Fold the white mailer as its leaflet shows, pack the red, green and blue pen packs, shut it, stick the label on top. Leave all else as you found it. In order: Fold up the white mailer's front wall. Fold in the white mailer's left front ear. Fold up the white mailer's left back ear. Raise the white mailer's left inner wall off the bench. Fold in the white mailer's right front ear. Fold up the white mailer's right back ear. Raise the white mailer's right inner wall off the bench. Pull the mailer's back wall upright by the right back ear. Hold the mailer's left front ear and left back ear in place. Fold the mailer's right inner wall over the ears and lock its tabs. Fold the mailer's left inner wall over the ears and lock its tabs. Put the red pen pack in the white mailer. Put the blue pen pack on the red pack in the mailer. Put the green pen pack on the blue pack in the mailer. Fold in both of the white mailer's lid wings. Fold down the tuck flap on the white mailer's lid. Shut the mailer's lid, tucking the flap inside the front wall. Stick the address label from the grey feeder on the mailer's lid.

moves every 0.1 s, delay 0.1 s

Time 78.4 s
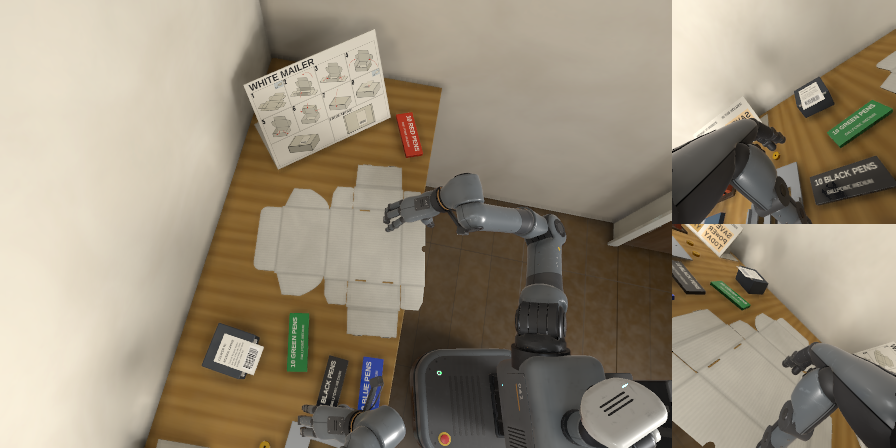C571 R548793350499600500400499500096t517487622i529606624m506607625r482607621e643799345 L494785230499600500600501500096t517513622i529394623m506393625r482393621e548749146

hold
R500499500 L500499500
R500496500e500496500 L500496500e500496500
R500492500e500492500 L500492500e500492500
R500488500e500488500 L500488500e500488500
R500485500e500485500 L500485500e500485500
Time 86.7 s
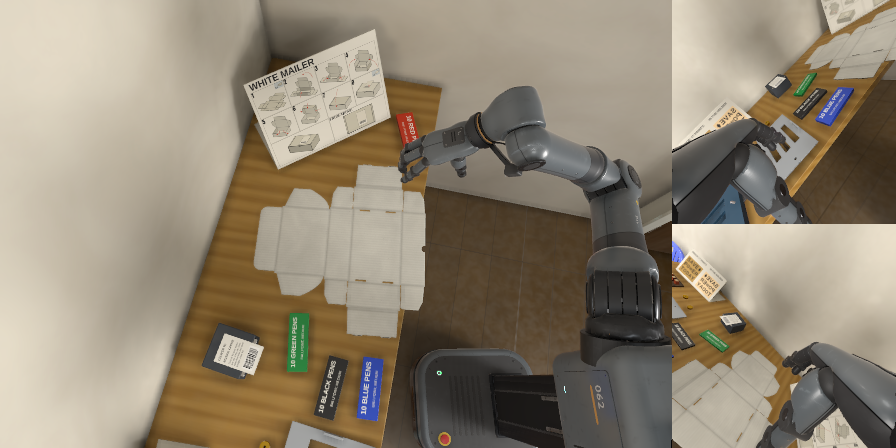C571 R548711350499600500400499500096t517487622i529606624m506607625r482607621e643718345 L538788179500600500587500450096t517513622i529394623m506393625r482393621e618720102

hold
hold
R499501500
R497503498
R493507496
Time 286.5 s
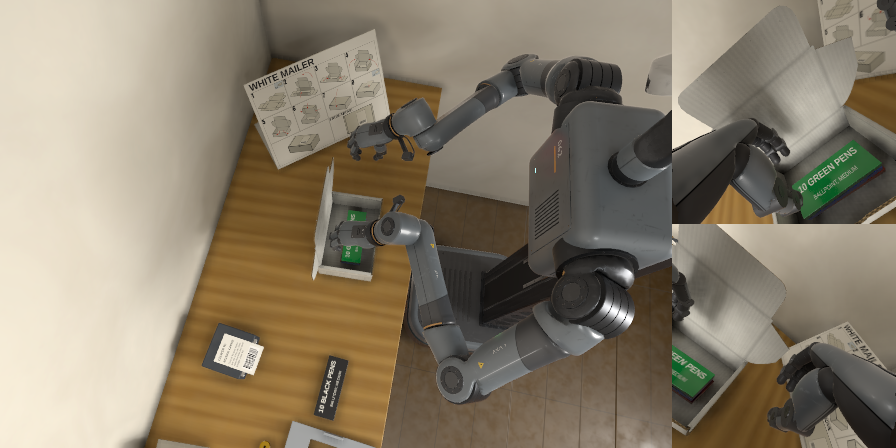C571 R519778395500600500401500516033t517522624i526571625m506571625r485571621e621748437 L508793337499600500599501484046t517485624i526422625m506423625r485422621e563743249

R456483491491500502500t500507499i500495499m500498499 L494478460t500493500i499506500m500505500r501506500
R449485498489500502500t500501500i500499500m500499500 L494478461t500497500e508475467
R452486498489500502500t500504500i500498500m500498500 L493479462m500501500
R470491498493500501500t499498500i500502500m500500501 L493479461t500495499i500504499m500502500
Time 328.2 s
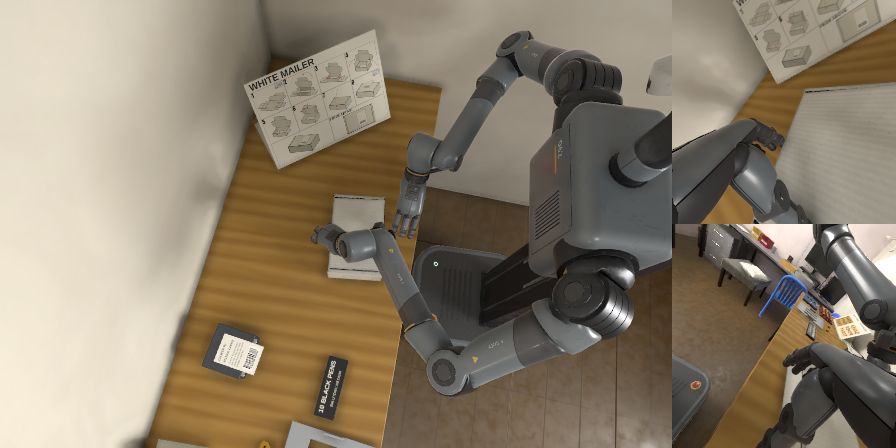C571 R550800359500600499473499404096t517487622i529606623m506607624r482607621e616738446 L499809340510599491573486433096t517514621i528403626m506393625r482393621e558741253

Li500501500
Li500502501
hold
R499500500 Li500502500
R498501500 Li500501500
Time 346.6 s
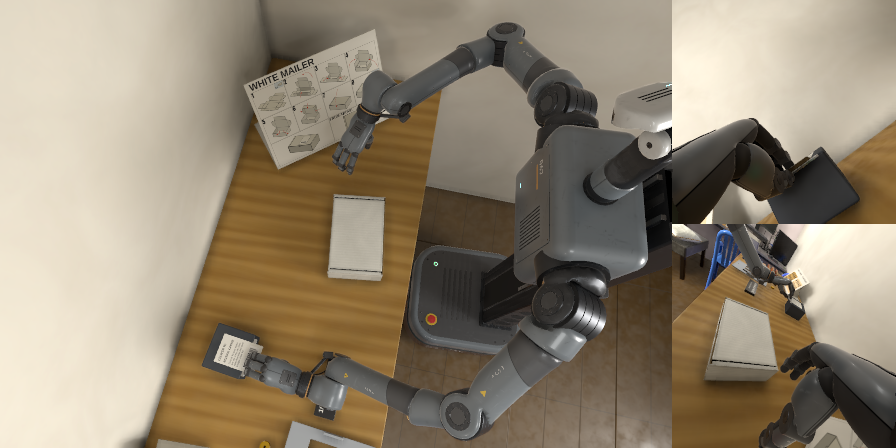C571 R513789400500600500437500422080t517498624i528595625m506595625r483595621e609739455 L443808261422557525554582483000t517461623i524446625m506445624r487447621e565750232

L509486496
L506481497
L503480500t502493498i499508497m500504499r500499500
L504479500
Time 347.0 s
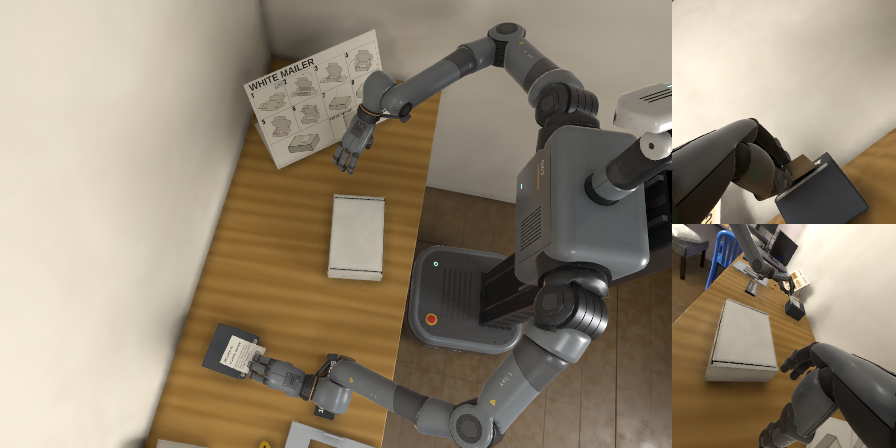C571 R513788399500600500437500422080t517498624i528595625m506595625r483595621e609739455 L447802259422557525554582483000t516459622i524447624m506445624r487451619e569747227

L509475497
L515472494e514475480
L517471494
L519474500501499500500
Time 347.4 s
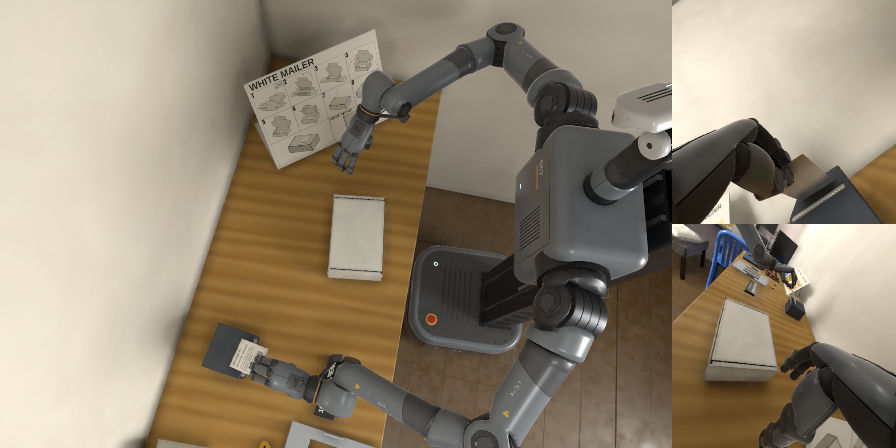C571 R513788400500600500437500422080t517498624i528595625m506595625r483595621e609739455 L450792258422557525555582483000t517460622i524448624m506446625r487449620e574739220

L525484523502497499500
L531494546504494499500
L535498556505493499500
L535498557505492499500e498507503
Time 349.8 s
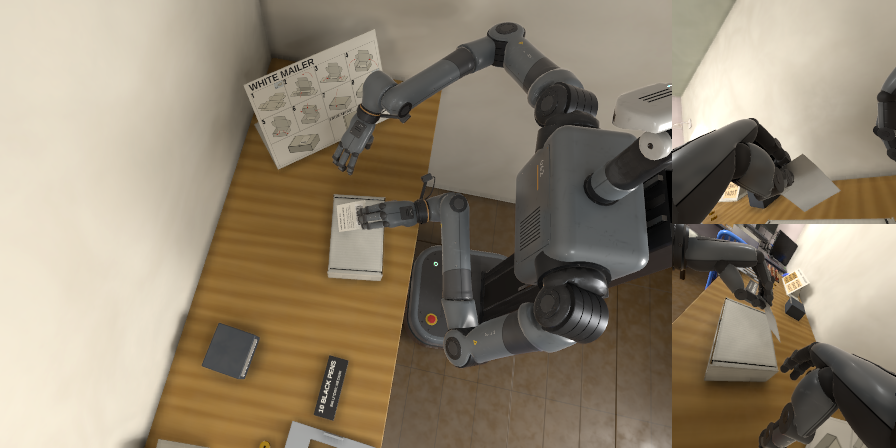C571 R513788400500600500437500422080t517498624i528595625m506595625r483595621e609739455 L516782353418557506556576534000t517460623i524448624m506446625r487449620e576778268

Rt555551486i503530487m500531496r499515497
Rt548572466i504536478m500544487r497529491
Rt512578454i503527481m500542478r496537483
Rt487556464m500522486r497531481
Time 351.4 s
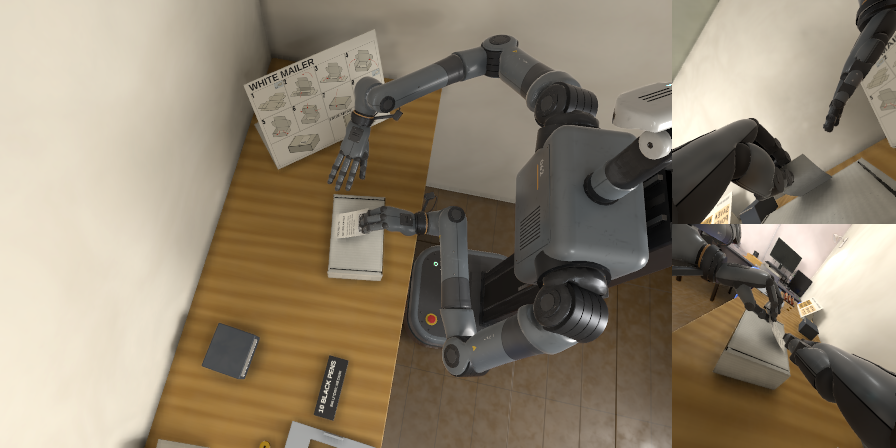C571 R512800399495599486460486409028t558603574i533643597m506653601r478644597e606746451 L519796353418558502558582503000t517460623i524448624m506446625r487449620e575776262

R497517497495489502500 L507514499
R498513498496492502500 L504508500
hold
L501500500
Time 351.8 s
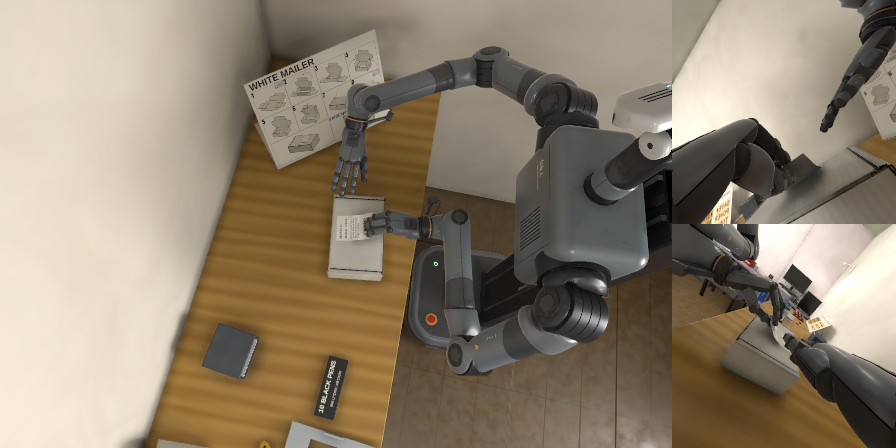C571 R511807398495597478476478406028t558603574i533643597m506653601r478644597e602751446 L522802352418558502558582503000t517460623i524448624m506447624r487449620e578778262

R500499500
hold
hold
R500505484 L500500500500501500500
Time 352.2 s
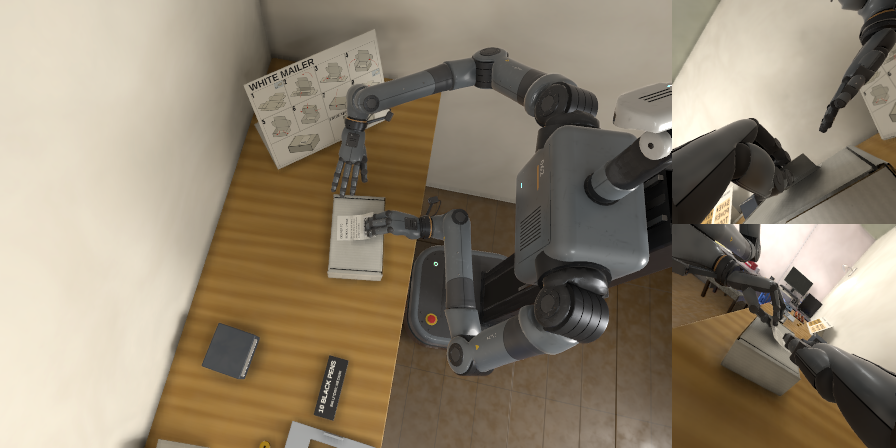C571 R510807398494597478476477406028t558603574i533643597m506653601r478644597e602751446 L522802352418558502558582503000t517460623i524448624m506447624r487449620e578778262

R500510469 L500500500500502500500
R499512462 L500500499500503500500
R499512465 L500500499500503500500
R500512477
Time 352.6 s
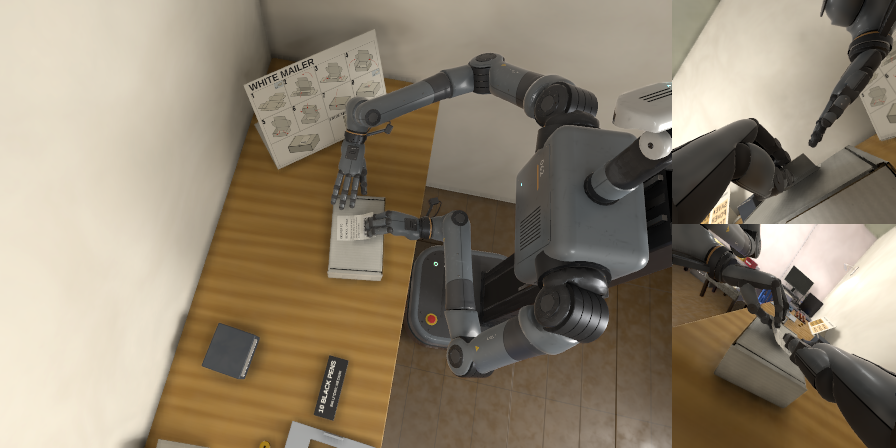C571 R510810387495597478476478406028t558603574i533643597m506653601r478644597e600755443 L522802352418558504558582502000t517460623i524448624m506447624r487449620e577777261

R501512489
R501513495
R501513496
R500512497
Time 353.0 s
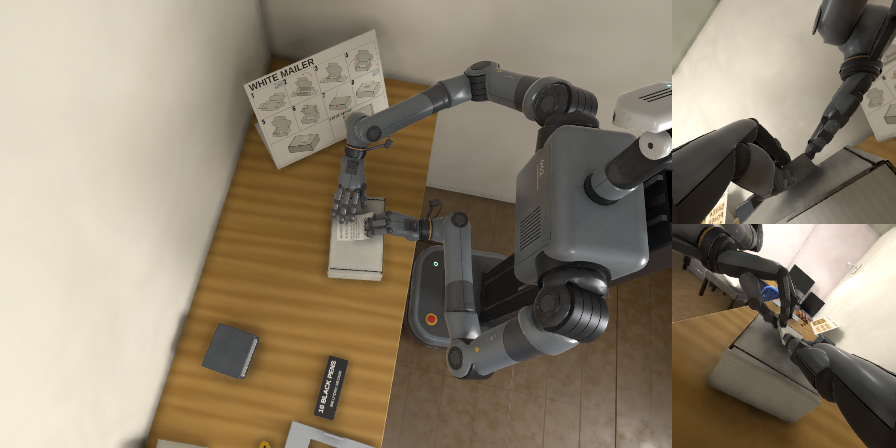C571 R510816380495597478476478406028t558603574i533643597m506653601r478644597e598758440 L522802352418558505558582501000t517460623i524448624m506447624r487449620e577777260

R500513499
R500514500i500497503
R501515501i500497503
R501513501i500497503m500497504r500499501
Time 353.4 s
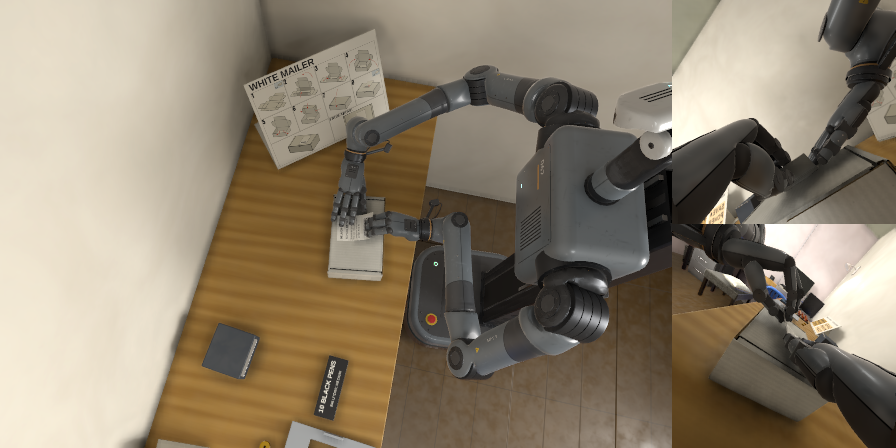C571 R510820379494597476476476406031t558603574i534645594m506656598r478645596e598760438 L522802352418558505558582501000t517460623i524448624m506447624r487449620e577777260

Rm500496505
R501509500i499496505 Lm500503499
Rm500494507r500496504
Ri499495506m500494508r501496505 Lt501494498i500506498m500502499
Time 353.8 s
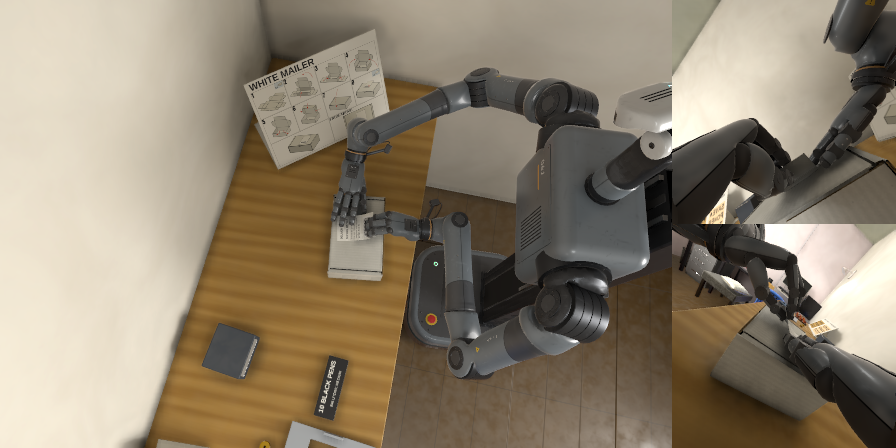C571 R510821379492596474476473407033t558603574i534647591m506657596r478647594e599761437 L522802352418558505558582501000t517460623i524448624m506447624r487449620e577777260

Ri499494507m500493508 L500499500t500498499i500502499m500501499
R501508501i499494507m500492509 L500498500t500501500i500499500m500499500
Ri499494508m500492509r501495506 L500497500t500501500r500498500
Ri499493508m500491510 Lt500502500i500498500m500498500r500497500
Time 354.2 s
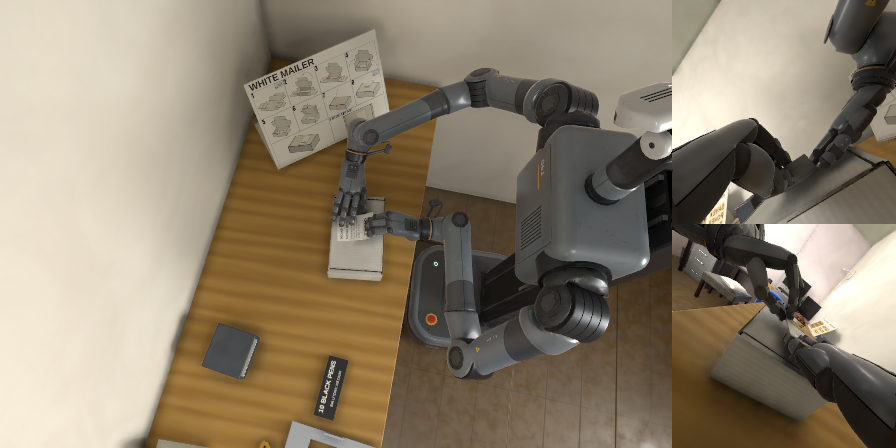C571 R510821379492596474476472407032t558603574i534646591m506656597r478646595e599761437 L522802353418558505558582501000t517461623i524447625m506447624r487449620e577777260

Ri499493508r501495506 L500497499t500502500i500497500m500497500r500497500
Ri499492509m500491510r501495506 Lt500505500i501492500m500493500r499492500
Rm500491510 L504498499t500506499i501491500m500493500r499491501
Ri499492509m500491510 L510498499t500506499
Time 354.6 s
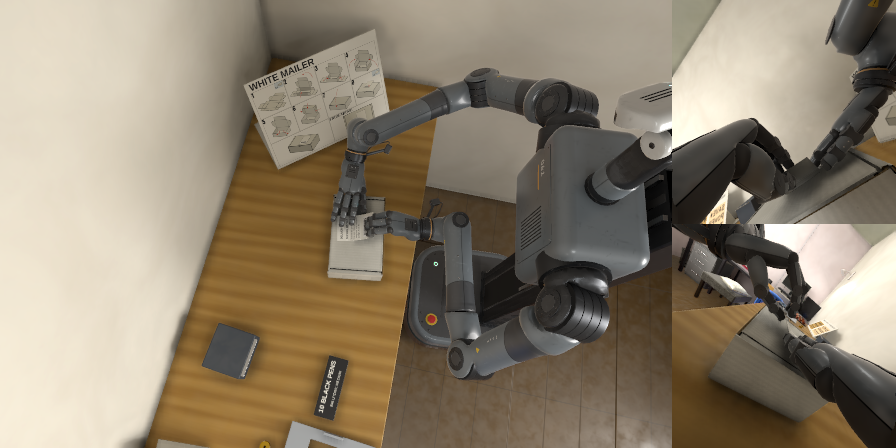C571 R510821379492596473477472407031t558603574i534645593m506655598r478645596e599761437 L522801352418558505558582501007t517466624i524444624m506443624r487445620e577777260

Ri499492510m500490511 L514497499t499504499m500497500r500496501e501500498
Ri499491510r501496504 L516496499
Ri499490510m500490511 L514497499t499499500
Rm500489511r501496504 L509500499t500497500
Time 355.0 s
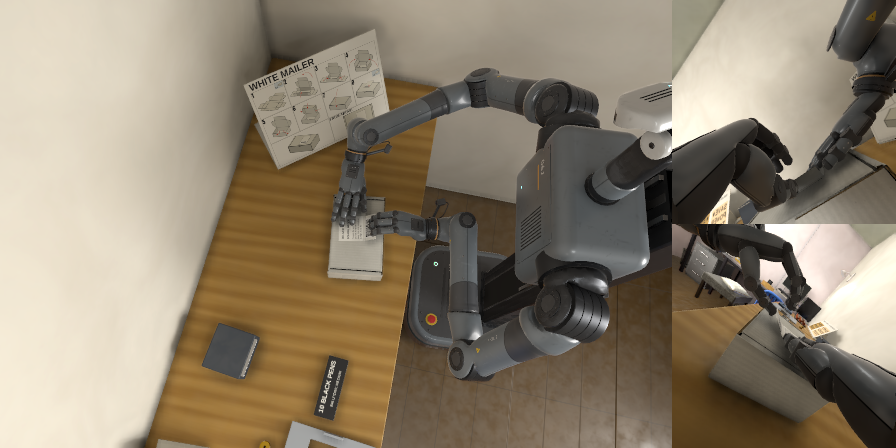C571 R510821379492596473477472407029t558603574i533643596m506654599r478644597e599761437 L527799352418557505557582501020t517473623i525437624m506437624r486437621e578777259

Ri499492508m500490511 L504500500
Rm500490511 Lt500497500
hold
Ri499493507
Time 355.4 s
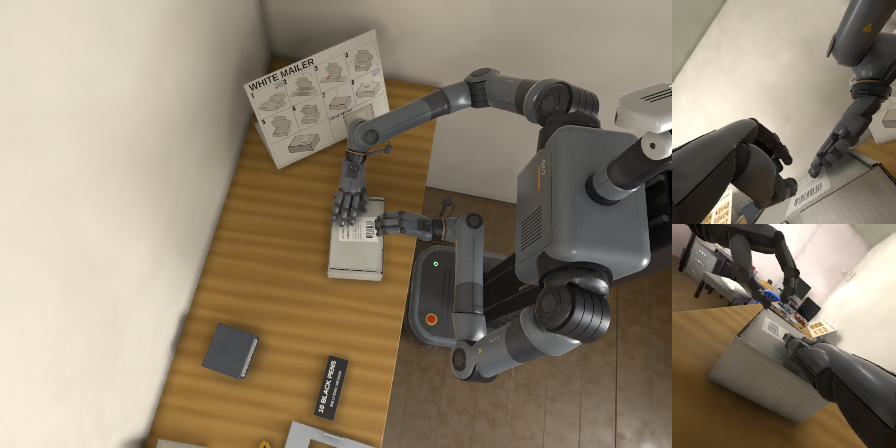C571 R510821379492596473477472407028t558603574i533642598m506654601r478644597e599761437 L530799352418557505558582501017t517470623i525437624m506437624r486437621e579777259

Rm500489511
Ri499494507
L497501501
Ri499494506m500490510 L496502501
Ri499493507
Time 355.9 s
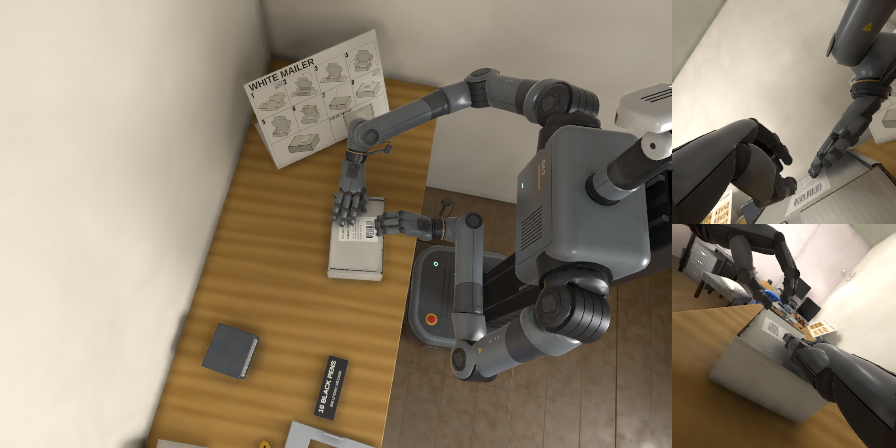C571 R510821379492596473477472407028t558603574i533642598m506653601r478644597e599761437 L530799352418557505558582501016t517469623i525437624m506437624r486437621e579777259

hold
Ri499494506m500489510
Ri499495505
R501506503r500497503 L501495488
R501498503506500497500m500489511e496491506 L506486467
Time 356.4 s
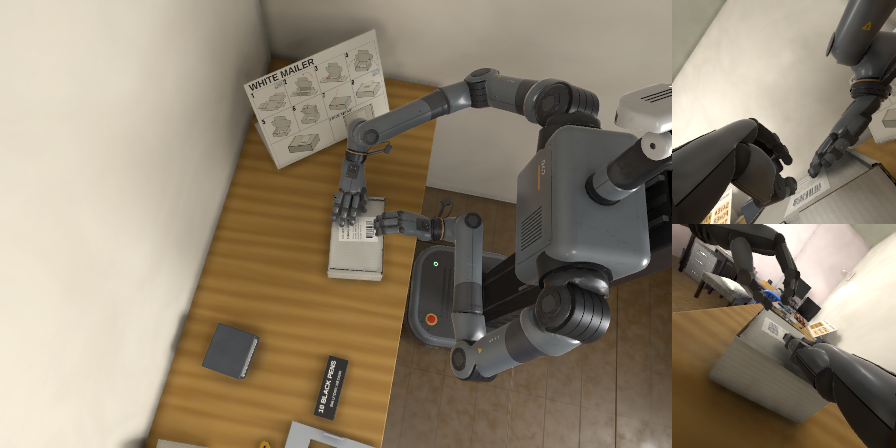C571 R510821379492596473477472407028t558603574i533642598m506653601r478644597e599761437 L530799351418557505558582501016t517469623i525437624m506437624r486437621e579777259

R501490503i499496504 L505483452500501499500t500507500i501493500m500493500r499493500
R500483503r500498503 L498485450499504497500t500513500i501488500m500487500r499489500e498469446
R503481502i500502498r500502498 L491487453498505496500t500517500i502484500m500483500r498483500e495461447
R507482501i501504495m500501499r500503497 L488487455497505495500t500518500i502483500m500483500r499487501e498454451
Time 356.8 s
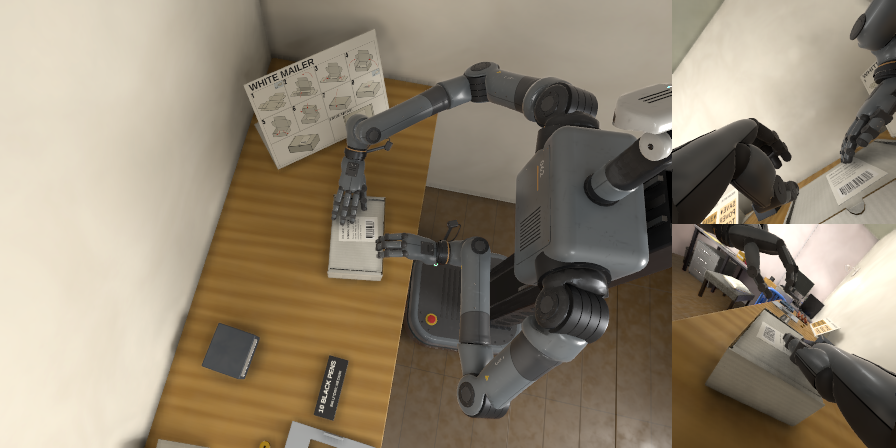C571 R510815379494597477476477406021t558603574i533638602m506644610r478641600e598758440 L530793332420560508560580498034t517478623i526428625m506428624r485429621e579769240

R510487500i501504495m500508493 L492490465498505495500t500516500i501485500m500485500r499485500e488453465
R510494499i500503497m500509492 L497495481500504497500r499489500e467458488
R509499499m500506493 L497498488500501499500e453460505
R508501500 L498499494500500498500e445459520
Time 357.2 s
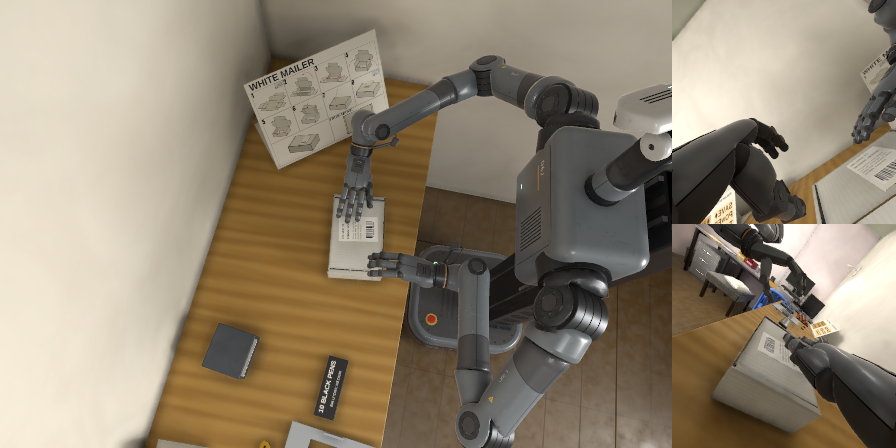C571 R514811379494597478476478406027t558603574i533643596m506651604r478644597e602756443 L528789320425564512564576492068t517496623i527411625m506411624r484411621e572749226

R509501500 L498500495499501498500e441453530
R509501500m500501499 L496498489498500500500e447450534
R509500499 L495496486498500500500e464457530
R510500499 L497497488498500499500e476466522
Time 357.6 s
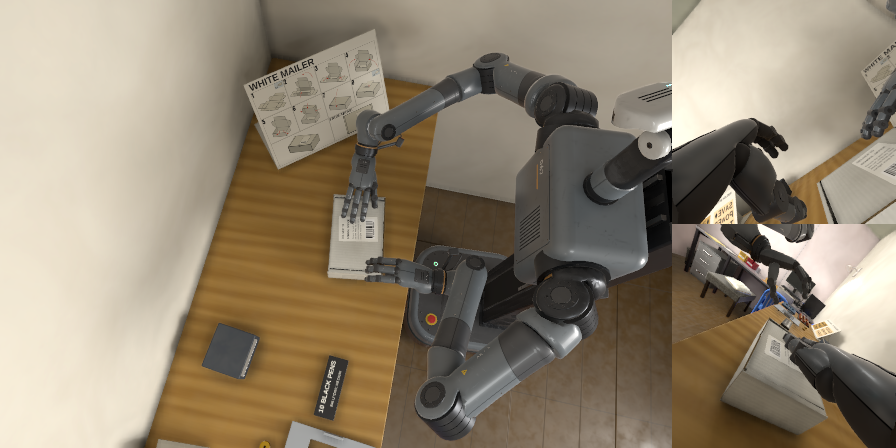C571 R518811379494597478476477406028t558603574i533643597m506653601r478644597e605755445 L526788316425565513565576491070t517497623i527411625m506410624r484410621e549729236

R510500499 L498498490e481473522
R509501499 L498498492499501499500e484474521
R509502500 L497498492e487476520
R508506500 L498498494499500500500e492485513
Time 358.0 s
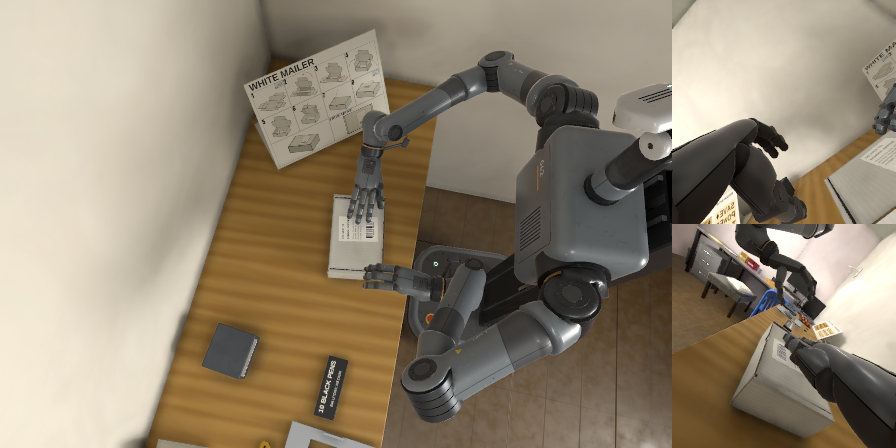C571 R522811379494597478476477406028t558603574i533643597m506653601r478644597e608755446 L525787311427567513566574490070t517497623i527411625m506410624r484410621e541716245

R507511499 Le496494506
R505515499
R502515499
R500515500
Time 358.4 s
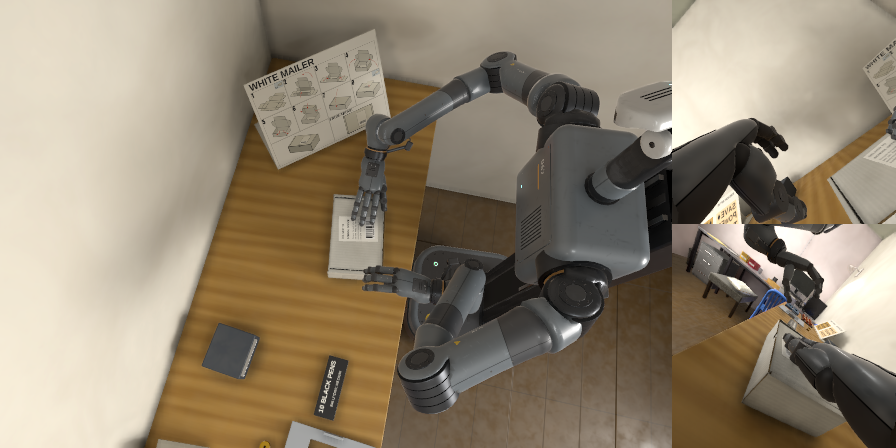C571 R525816379494597478476477406028t558603574i533643597m506653601r478644597e610755446 L525787310427567512566574489070t517497623i527411625m506410624r484410621e539712249

R500515500
R500515500
R501515500
R501514500m500499502
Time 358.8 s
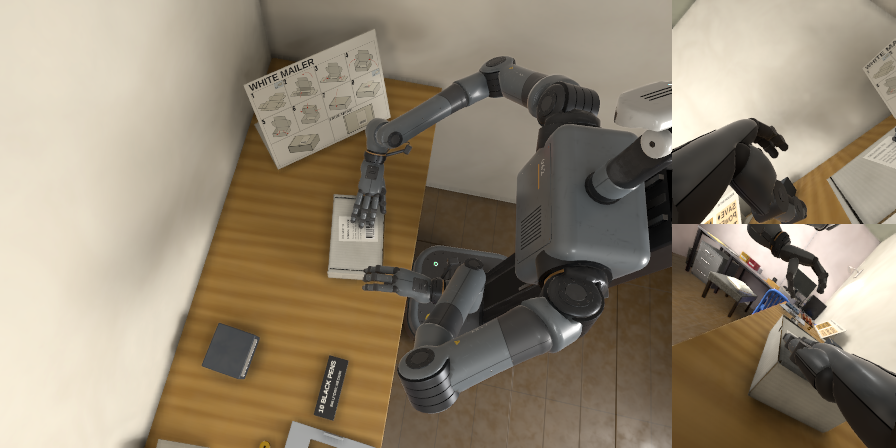C571 R524821379493597476477475406031t558603574i534644595m506656597r478646594e610758444 L525787311427567512566574489070t517497623i527411625m506410624r484410621e539712249

Rm500496506
Rm500494508
Rm500495507r501495506
Ri499496505m500494507
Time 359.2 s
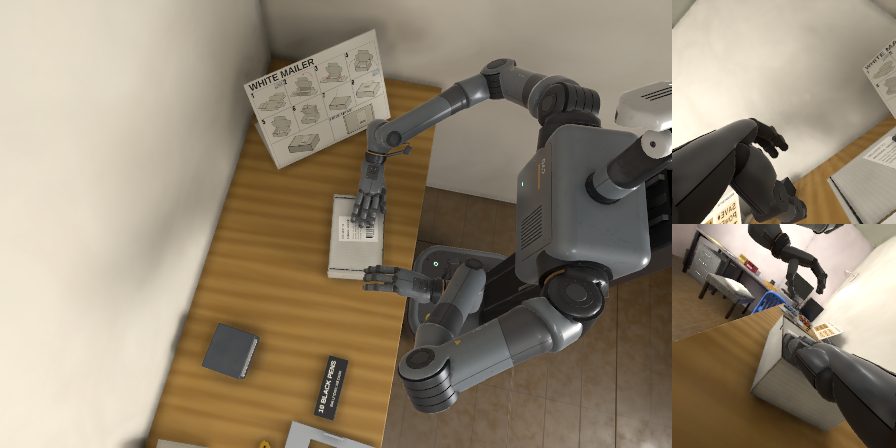C571 R524822379492596474477473407032t558603574i534646593m506658596r478648592e611759443 L525787311427567512566574489070t517497623i527411625m506410624r484410621e539712249

Ri499495506m500494508r501494507
Rm500493508r501494507 L499500499
Ri499494507m500493509r501493508 L499500498e497496503
Ri499494507m500493509
Ri499494507m500492509r501493508
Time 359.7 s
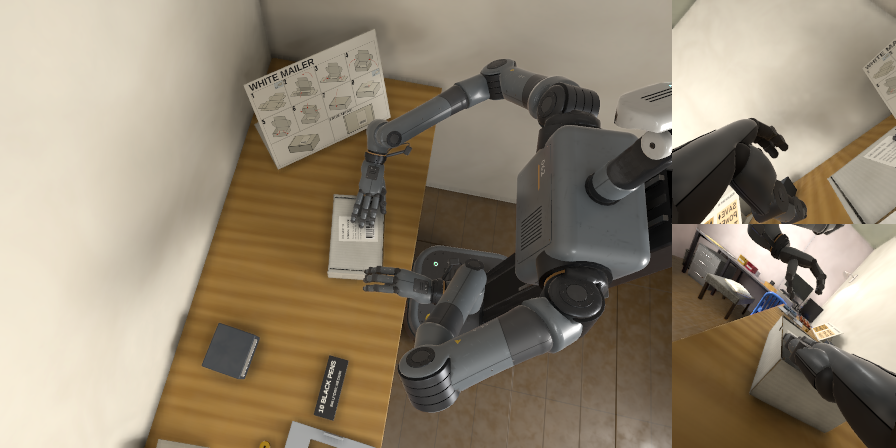C571 R524822378492596473477472407031t558603574i534645594m506656597r478646594e611759443 L525787310427567512566575489070t517497623i527411625m506410624r484410621e539712250

Ri499494507r501493508
Ri499494507m500492508r501492508
R501505501m500491509r501492508
R501496501i499494506m500490510r501493508
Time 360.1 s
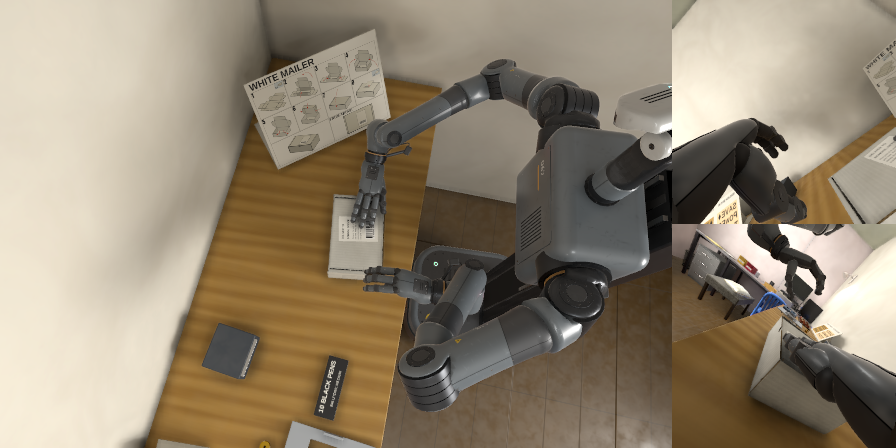C571 R524822378491596473477472407029t558603574i533643596m506654599r478645596e611760443 L525786310427567512566574489070t517497623i527411625m506410624r484410621e538711250

R501488501m500491509
R501482502
R501477504i500502498r500497503
R501474506i501505495m500503497r500504496
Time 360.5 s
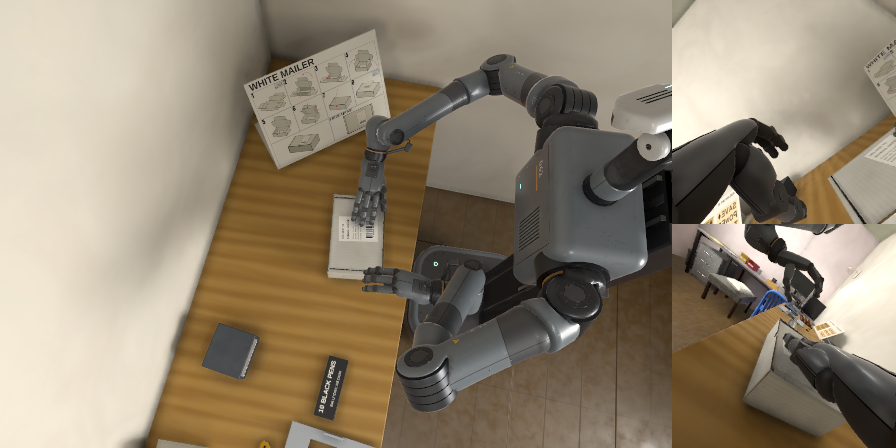C571 R524815378494597477476476406022t558603574i533638602m506646608r479638603e611757445 L525787310427567512566574489070t517497623i527411625m506410624r484410621e538711250

R502473516501506500500m500507494r499506494
R505473533500518500500m500507494
R509474545499528500500r500502497e545466522
R511474549498531501500m500501499
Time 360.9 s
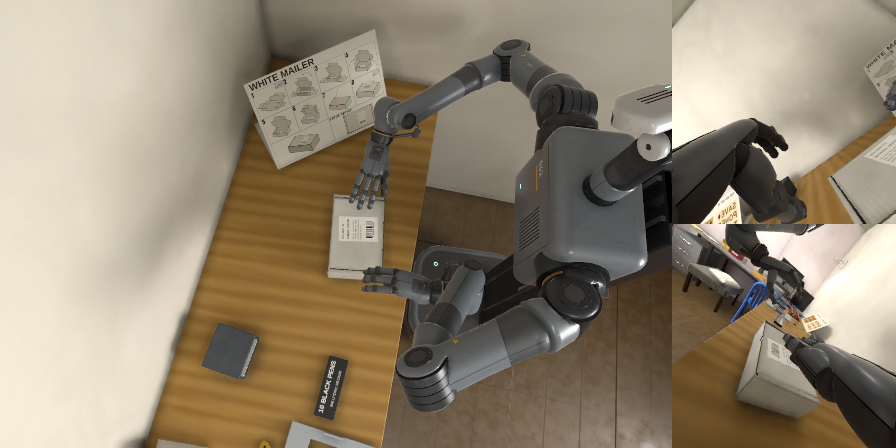C571 R526804389490597479460477411028t558603574i533642597m506653602r478644598e617750451 L525787310427567512566574489070t517497623i527411625m506410624r484410621e538711250

R510474550499531501500
R509475549499531501500
R506479538499525501500
R503489518500513500500
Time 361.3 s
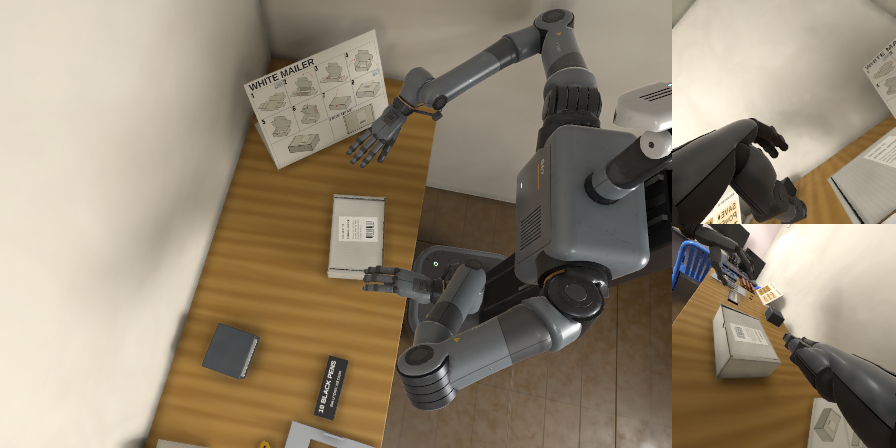C571 R530793410480597484425474439028t558603574i533642597m506653602r478644597e637732458 L525787310427567512566574489070t517497623i527411625m506410624r484410621e538711250

R501497505500504500500
hold
hold
hold
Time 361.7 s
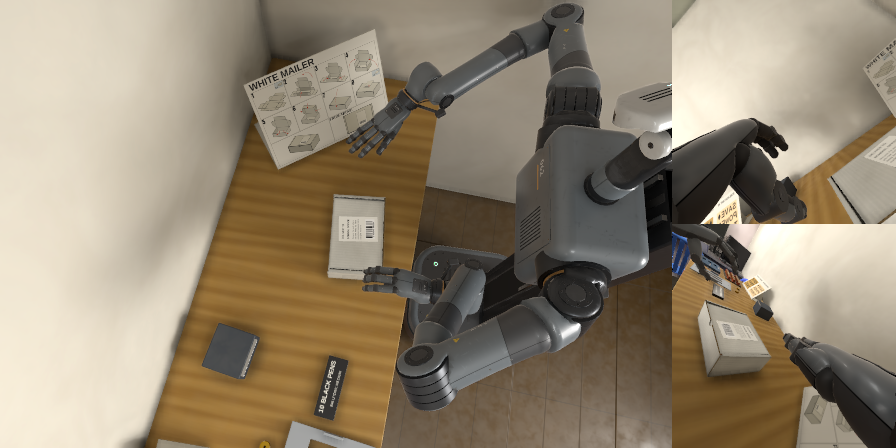C571 R530791412479597485421474444028t558603574i533642597m506653602r478644597e642727458 L525787310427567512566574489070t517497623i527411625m506410624r484410621e538711250

hold
hold
hold
hold
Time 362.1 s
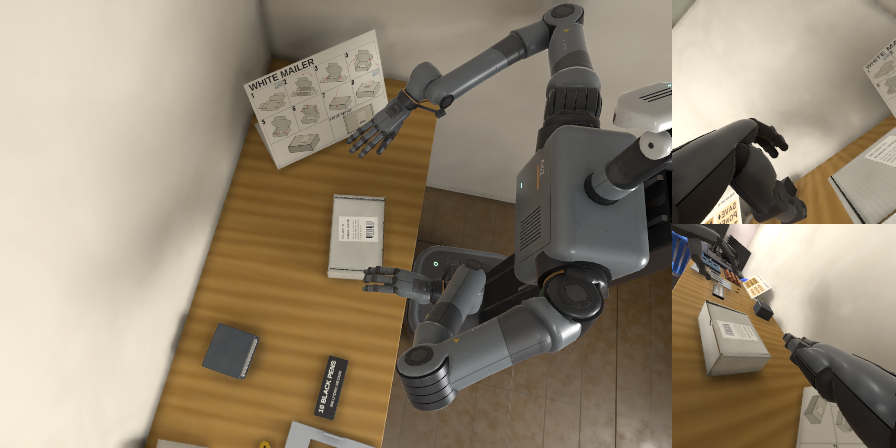C571 R530791412479597485421474444028t558603574i533642597m506653602r478644597e641727458 L525787310427567512566574489070t517497623i527411625m506410624r484410621e538711250

hold
R500500500
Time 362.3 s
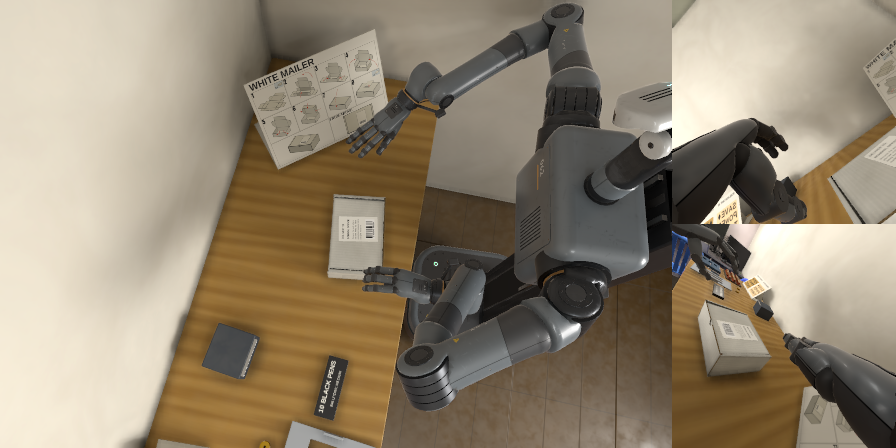C571 R530791412479597485421474444028t558603574i533642597m506653602r478644597e641727458 L525787310427567512566574489070t517497623i527411625m506410624r484410621e538711250

hold
hold
hold
hold
R500500500
done
